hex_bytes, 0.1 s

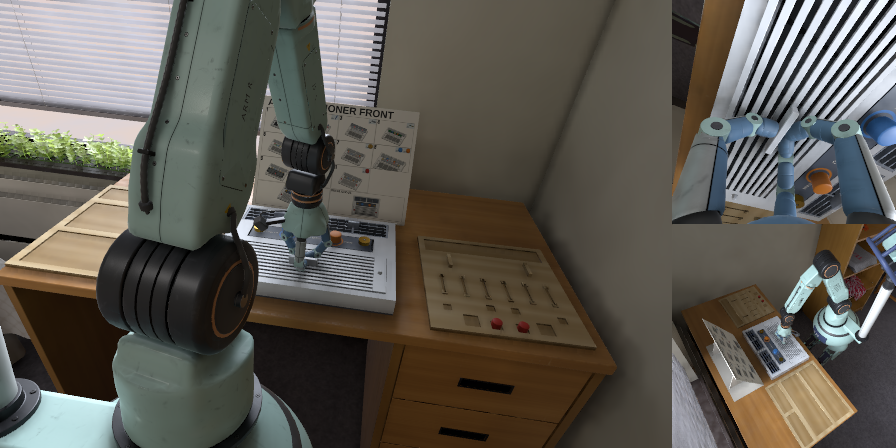R -28 519 650, 0 100 2, 13 -2 99, 4, tips 0 -15 132, 7 5 131, -4 5 131. Base. Camera 562, 4 54 84, 100 -7 0

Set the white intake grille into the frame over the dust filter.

80080180A800800800FFF8007FD81B8008008008007FF7F3800800800
